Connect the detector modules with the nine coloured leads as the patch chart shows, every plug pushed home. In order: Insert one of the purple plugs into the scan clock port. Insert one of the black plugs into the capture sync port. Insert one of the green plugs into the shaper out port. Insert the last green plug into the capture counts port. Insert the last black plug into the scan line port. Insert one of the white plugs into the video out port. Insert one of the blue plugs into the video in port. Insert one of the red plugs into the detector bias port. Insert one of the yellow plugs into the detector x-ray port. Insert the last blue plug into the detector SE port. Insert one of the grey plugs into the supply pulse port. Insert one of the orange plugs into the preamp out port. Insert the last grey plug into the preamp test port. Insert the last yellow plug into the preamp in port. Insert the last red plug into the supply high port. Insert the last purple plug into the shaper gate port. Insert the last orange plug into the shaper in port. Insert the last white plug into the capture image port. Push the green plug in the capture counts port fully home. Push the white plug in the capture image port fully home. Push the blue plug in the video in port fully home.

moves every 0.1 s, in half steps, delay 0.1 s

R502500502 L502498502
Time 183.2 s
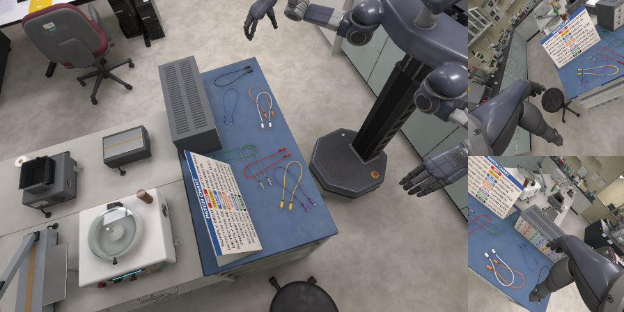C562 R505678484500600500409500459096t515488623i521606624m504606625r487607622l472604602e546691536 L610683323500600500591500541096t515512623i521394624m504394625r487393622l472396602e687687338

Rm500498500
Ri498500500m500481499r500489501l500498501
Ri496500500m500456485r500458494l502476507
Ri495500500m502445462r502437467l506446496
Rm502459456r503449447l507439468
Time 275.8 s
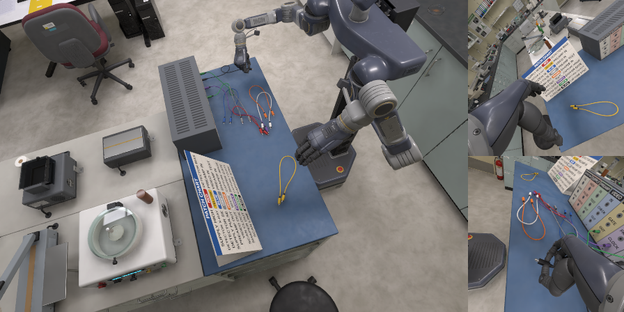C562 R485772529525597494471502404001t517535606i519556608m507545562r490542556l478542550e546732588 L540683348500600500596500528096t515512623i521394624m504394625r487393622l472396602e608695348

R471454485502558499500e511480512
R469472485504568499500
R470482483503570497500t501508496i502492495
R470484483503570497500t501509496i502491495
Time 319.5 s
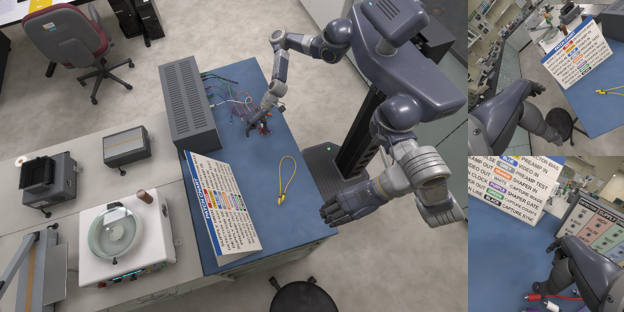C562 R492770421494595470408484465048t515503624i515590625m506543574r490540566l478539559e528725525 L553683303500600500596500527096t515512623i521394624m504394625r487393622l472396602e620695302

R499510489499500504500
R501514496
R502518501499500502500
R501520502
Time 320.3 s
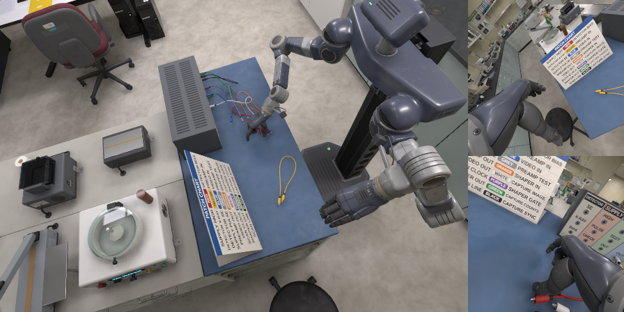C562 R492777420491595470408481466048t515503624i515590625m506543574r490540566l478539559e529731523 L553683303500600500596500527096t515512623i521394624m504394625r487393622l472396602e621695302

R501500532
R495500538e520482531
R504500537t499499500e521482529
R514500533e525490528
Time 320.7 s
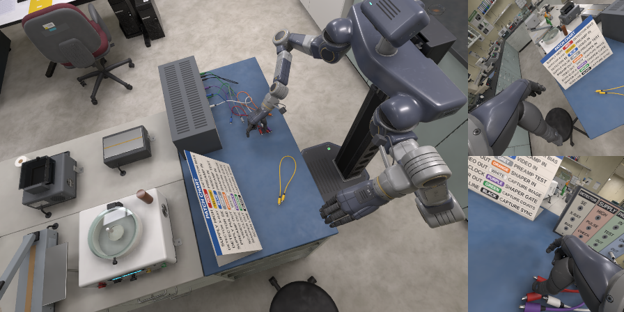C562 R492777426491595470408481466048t516504624i515590625m506543574r490540566l478539559e533729529 L553683303500600500596500527096t515512623i521394624m504394625r487393622l472396602e621695302

R522494525e524494524
R524488519t499500499i500497496e518492518
R515482513501500498500t501506493i501488482e503482511
R507482506501500496500t501511484i501489483e491478504
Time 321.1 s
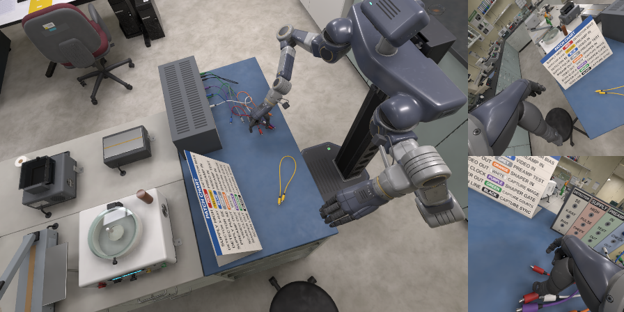C562 R496775431492595470408481466046t515504624i515587623m506543574r490540566l478539559e538727534 L553683303500600500596500527096t515512623i521394624m504394625r487393622l472396602e621695302

R501484502502500494500t501510484i501491488
R499490504502500494500t500510488i501490497
R499494504502500494500t501511496i501488500
R499494504502500494500t501510499i501495500
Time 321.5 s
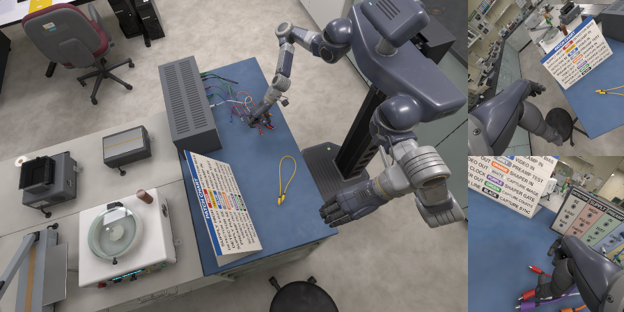C562 R496773432495596471407485466024t516518607i517572608m506543574r490540566l478539559e536723534 L553683303500600500596500527096t515512623i521394624m504394625r487393622l472396602e620695302

R498492506502500492500t501507500i500498500
R498494506502500492500t500500499i501496498m500500499r500500499
R499494504502500494500t499496500i500498500m500500501r499500500
R499494504502500494500t500501500r499500500
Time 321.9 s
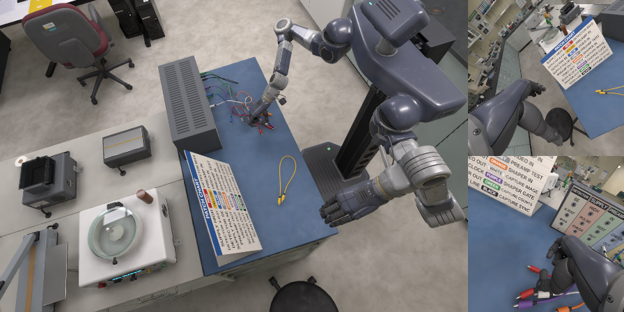C562 R496771433501596473407491466014t517526606i518566607m506543573r490540566l478539559e534718534 L553683303500600500596500527096t515512623i521394624m504394625r487393622l472396602e620695302

R498494506502500494500m500500501r500500501
R498494506504500495500t501504500
R501494504504500493500t500505498i501494498m500500498r500500499l501500499
R501494504502500492500t500501500i500499500m500501500r500500499l501500500
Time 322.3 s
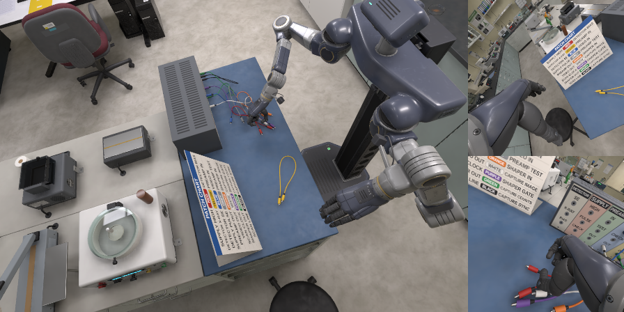C562 R496770434505597475406496465012t517527607i518566608m506543574r490540566l478539559e533715534 L553683303500600500596500527096t515512623i521394624m504394625r487393622l472396602e620695302

R499496504502500494500i500501500
R499496504m500500501r500500501l500500501
R501496504501500498500
R501498502
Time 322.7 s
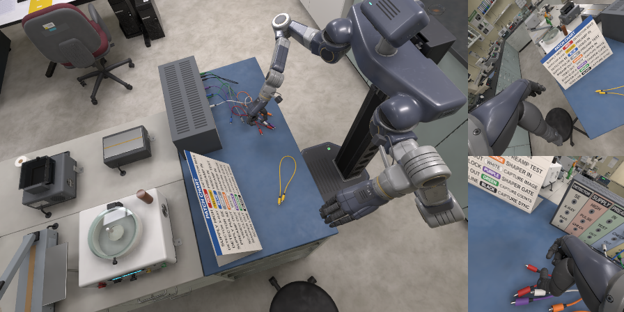C562 R495770434508597476406500465011t517528607i518566607m506544574r490540566l479539559e531712533 L553683303500600500596500527096t515512623i521394624m504394625r487393622l472396602e620695302

hold
hold
R503516497
R503532490e494522492
R503544488e492528485
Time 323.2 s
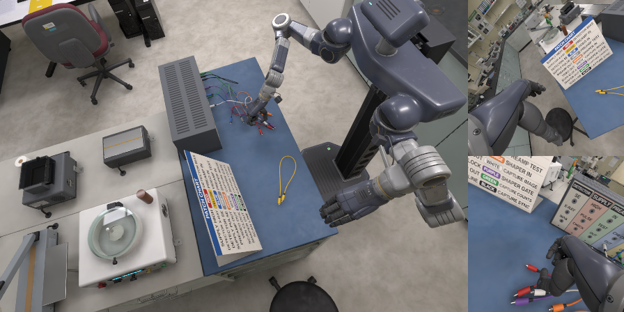C562 R495771434509597476406500466012t517528607i518566607m506543574r490540567l479539560e531713533 L553683303500600500596500527096t515512623i521394624m504394625r487393622l472396602e620695302

R504548487499498502500
R505544489
R506534493500500500500
R504522499
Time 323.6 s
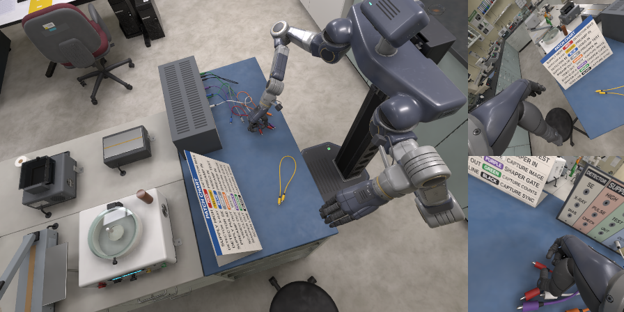C562 R496781431509597476406500465012t517528607i518566607m506543574r490540567l479539560e531720530 L553683303500600500596500527096t515512623i521394624m504394625r487393622l472396602e620695302

R504512501
hold
R501504502
Rt500504500i500496500
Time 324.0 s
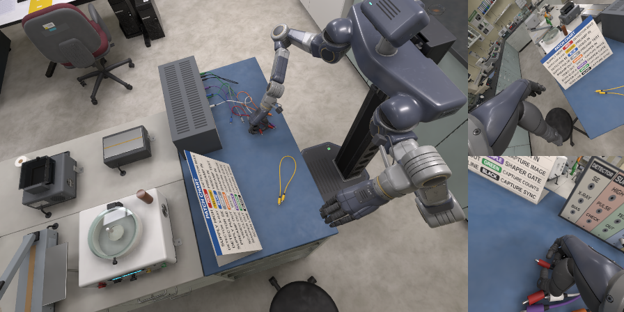C562 R496784431509597476406500465011t517529606i518566607m506543574r490540567l479539560e531722530 L553683303500600500596500527096t515512623i521394624m504394625r487393622l472396602e620695302

Ri500495500
Rt500504501
Ri501495501
Rt500502501
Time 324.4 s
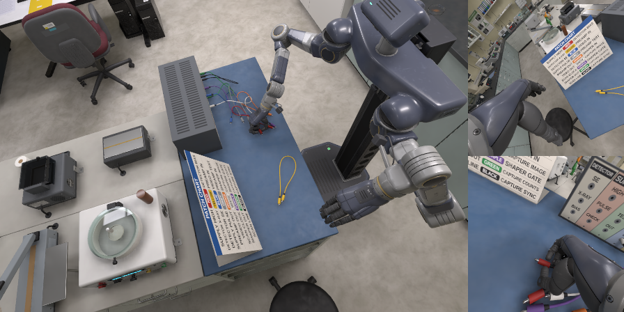C562 R497784431509597476406500465006t518532606i518562607m506543574r490540567l479539560e531723530 L553683303500600500596500527096t515512623i521394624m504394625r487393622l472396602e620695302

Ri501495500
Rt499503500i500495500
Rt500501499i500497499r500500499
Rt500509496i501492495m500500498r500500497l500500498
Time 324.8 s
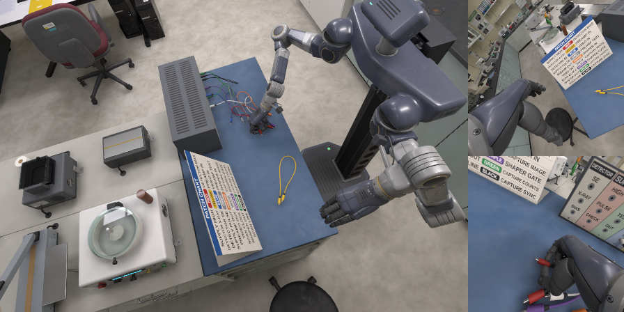C562 R496784430509597476406500465002t518533606i519557608m506543574r490540567l479539560e531723530 L553683303500600500596500527096t515512623i521394624m504394625r487393622l472396602e620695302

Rt502515492i503486491m500500497l501500497
Rt502517491i503485490m500500497r500500497
Rt502517491i503484491m500500497r500500497l501501497
Rt502517491m500500497r500500497
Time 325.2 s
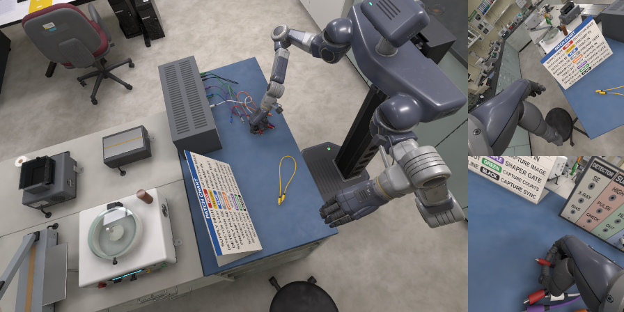C562 R496784430509597476406500465000t518535605i519556607m507543572r490540564l479539557e531723530 L553683303500600500596500527096t515512623i521394624m504394625r487393622l472396602e620695302

Rm500500497r500500497l500500498
Ri503484490m500500497r500500497l500500498
R501500502
R501490502m500500497r500501497l500501498
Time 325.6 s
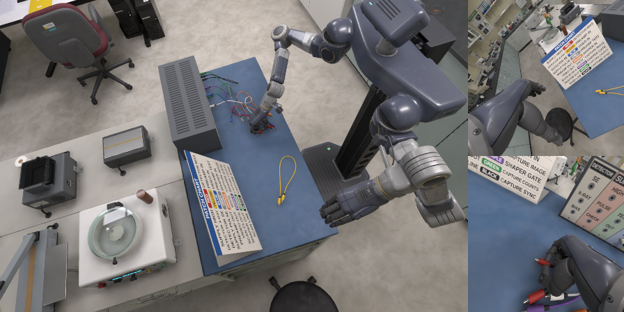C562 R496784430509597476406500465000t518535605i519555607m507543568r490540560l479540554e531723530 L553683303500600500596500527096t515512623i521394624m504394625r487393622l472396602e620695302

R501476502
R498452501500504500500t502513493i503488493m500500497r500501498l500501498e488468499
R494432500501512498500t501509496i501492496m500500497r500501498l500501498e481460495
R486428498501528496500t501507497i501493497m500501498e472472482
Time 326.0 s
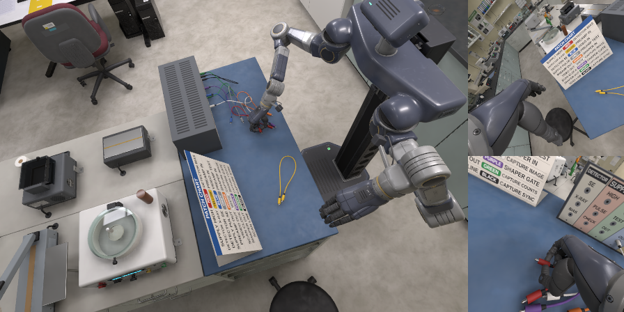C562 R496779431509597476406500466000t518535606i519555607m507543565r490541557l478541552e530719530 L553683303500600500596500527096t515512623i521394624m504394625r487393622l472396602e620695302

R478438496502544494500r500501499l500501499e461484462
R473458494500558494500t501510495i502491495m500501500r499502500e455496448
R472478496500568492500t501512494i502489493e453506439
R480492498498572491500t502514493i503487492e457514432
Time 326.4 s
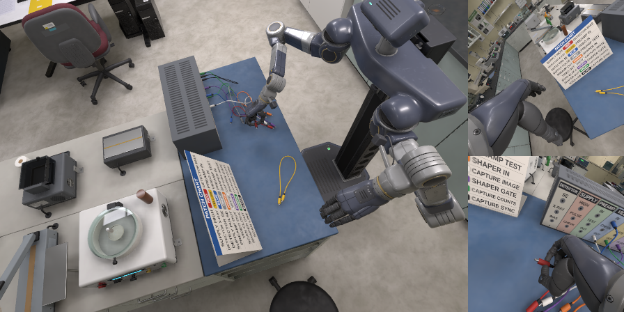C562 R491766430505596474400504497001t518535606i519556608m507544563r490542556l478542551e522715523 L553683303500600500596500527096t515512623i521394624m504394625r487393622l472396602e620695302

R487498501498572491500t502515492i502486491e462516429
R495500503498572491500t503517490i502484489e468520431
R501500502496572493500
R499500502493572494500e478506440
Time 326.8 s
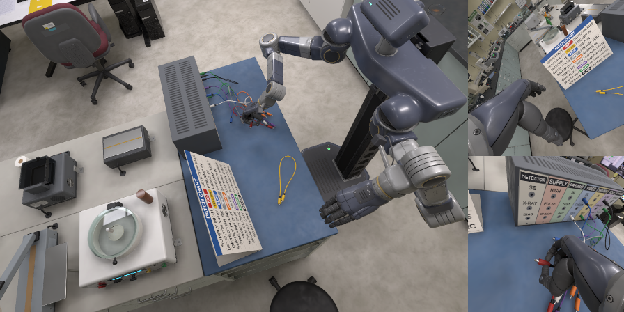C562 R487764429497596472413511549000t517535606i519556608m507545563r490543556l478542550e514719509 L553683303500600500596500527096t515512623i521394624m504394625r487393622l472396602e621695302

R493504502493572494500e474474445
R474508497495568495500e476472445
R453514489495560496500e484494446
R440526485495544496500e492510454
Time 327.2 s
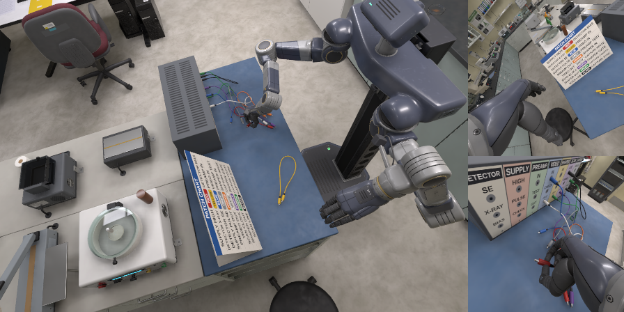C562 R484765429486595472451518585000t517535606i519555608m507545563r490543556l478542550e509717496 L553683303500600500596500527096t515512623i521394624m504394625r487393622l472396602e621695302

R437534486496526499500e496512462
R453530491498512501500e497510472
R473522494498504501500e499506483
R488510499t504516491i503486491
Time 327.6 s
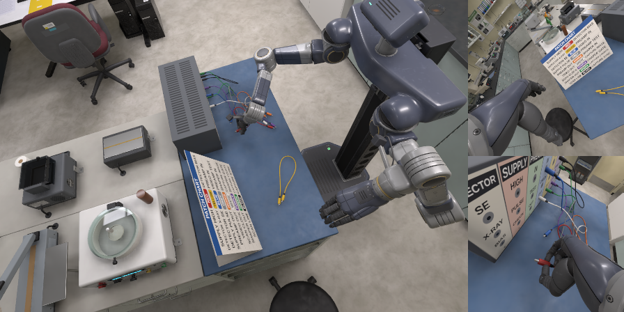C562 R472772426481595474473521594000t517535606i519555608m507545563r489543556l478542550e508719488 L553683302500600500596500527096t515512623i521394624m504394625r487393622l472396602e621695302

Rt503511494i502490494m500501499r500500499
Rt502507496i501493496
hold
hold
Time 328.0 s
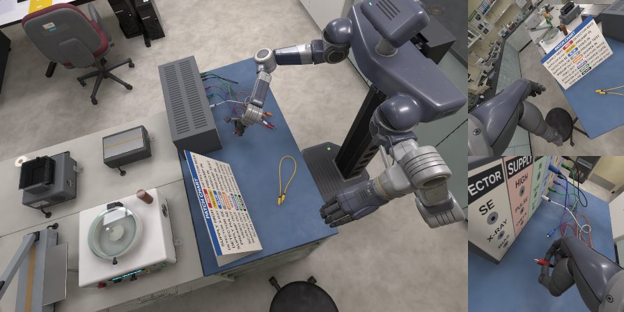C562 R470773425480594473473521594001t518535606i519556608m507545562r490543556l478542550e508719487 L553683303500600500596500527096t515512623i521394624m504394625r487393622l472396602e621695302

hold
R486500498501502498500
R471500494
R457500490501504498500
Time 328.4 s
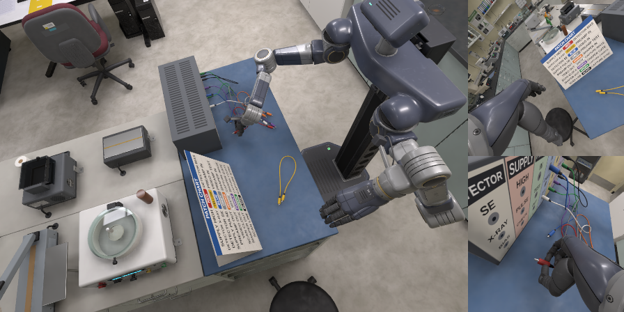C562 R469773425481595474474521594001t518535606i519556608m507546562r490543556l478542550e508719486 L553683303500600500596500527096t515512623i521394624m504394625r487393622l472396602e621695302

R451502488501506498500
R459502492
R473500494500502500500t502510495i502491495m500499501
R488498499t502509496i502492496
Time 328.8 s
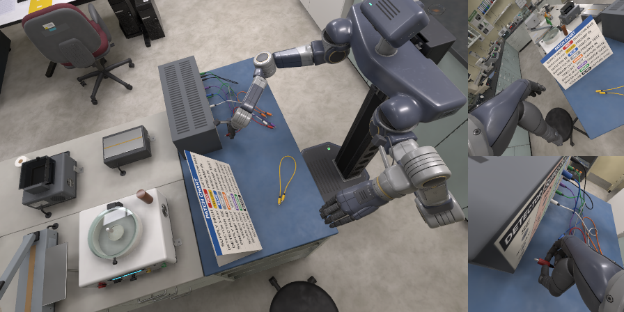C562 R459774422482595475477521595001t518535606i519556608m507546562r490543556l478542550e507718479 L553683302500600500596500527096t515512623i521394624m504394625r487393622l472396602e621695302

R498498501t501508496
hold
hold
hold
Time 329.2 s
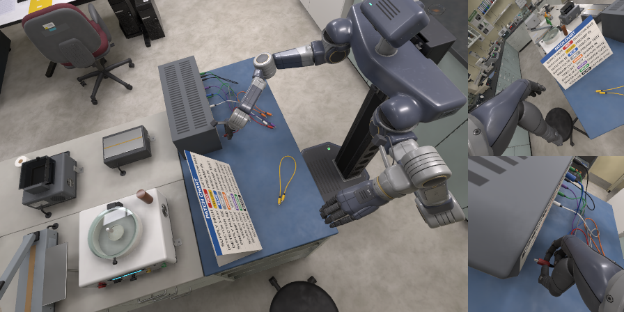C562 R457774422482595475477521595001t518535606i520556608m507545563r490543556l478542550e507718478 L553683303500600500596500527096t515512623i521394624m504394625r487393622l472396602e621695302

hold
hold
hold
hold
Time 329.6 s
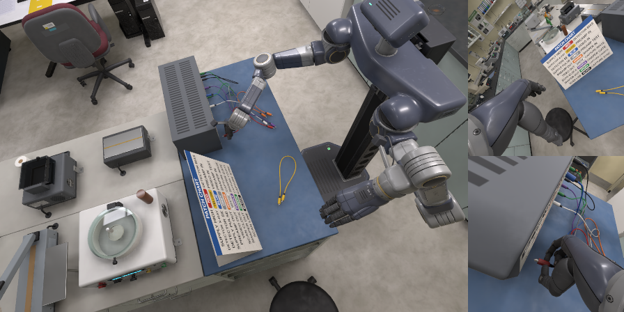C562 R457774422481595475477521595001t518535606i520556608m507545563r490543556l478542550e507718478 L553683303500600500596500527096t515512623i521394624m504394625r487393622l472396602e621695302

R494498500501504496500
R486498498502508494500
R485498496501506496500
R488500497501502498500
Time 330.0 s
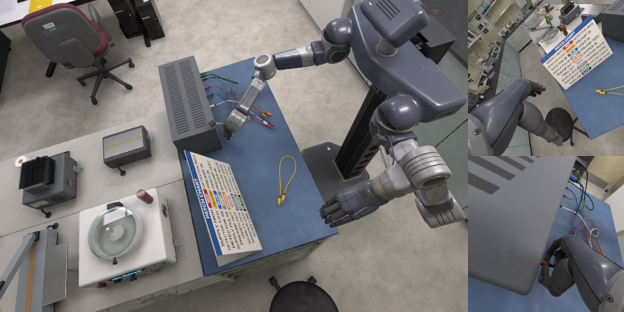C562 R455774421483596476481520596001t518535606i520556608m507545563r490543556l478542550e507717475 L553683303500600500596500527096t515512623i521394624m504394625r487393622l472396602e621695302

R490498499
R492498500
R492498498
R491498495t502509496i500491495e500492485
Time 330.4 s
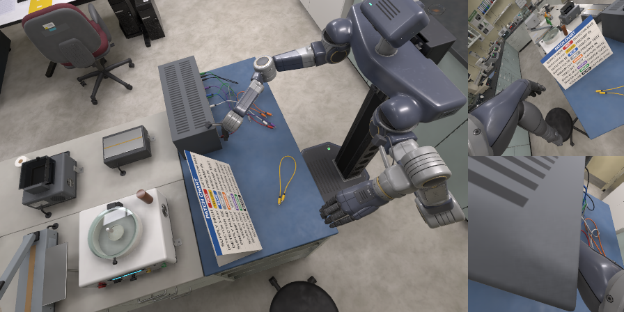C562 R453774421484596477482520596001t518535606i520556608m507545563r490543556l478542550e507716472 L553683303500600500596500527096t515512623i521394624m504394625r487393622l472396602e621695302

R491498493t503511495i501490494e500490485
R490498493t503512494i502488493
R489498495t504514493i503487492
R487498494t503515492i502485490
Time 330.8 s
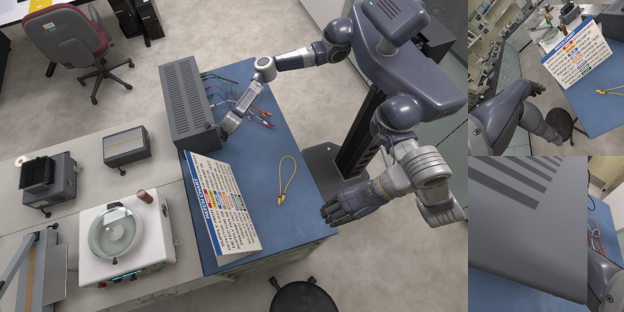C562 R452774420484596477482520596000t518535606i520556608m507545563r490543556l478542550e507715470 L553683303500600500596500527096t515512623i521394624m504394625r487393622l472396602e621695302

R485500494t504517490i504484489
R483500495
R483498495t503516491i504483489
R485498496
